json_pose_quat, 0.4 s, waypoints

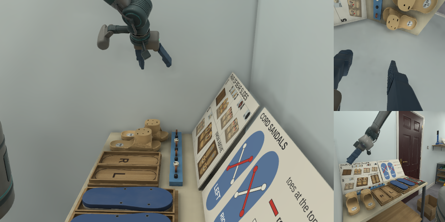R 656 -48 303, 38 53 -76, -82 58 0, 81. Base. Camera 111 -1013 517, 52 78 -34, 83 -56 0
{"arm": {"position": [0.656, -0.048, 0.303], "rotation": [0.308, -0.432, 0.832, 0.159], "gripper": 0.081}, "base": [0.000, 0.000, 0.000]}

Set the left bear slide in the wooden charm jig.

{"arm": {"position": [0.657, -0.048, 0.201]}}
